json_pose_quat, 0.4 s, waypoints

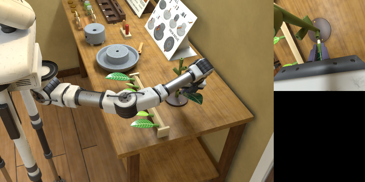R 867 -11 108, -14 36 -92, 98 -7 -18, 14. Base. Camera 416 -1002 1088, 16 72 -68, 98 -21 1
{"arm": {"position": [0.867, -0.011, 0.108], "rotation": [0.187, -0.728, -0.655, -0.069], "gripper": 0.014}, "base": [0.000, 0.000, 0.000]}

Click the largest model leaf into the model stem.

{"arm": {"position": [0.864, 0.002, 0.101], "rotation": [0.187, -0.730, -0.654, -0.070], "gripper": 0.000}}
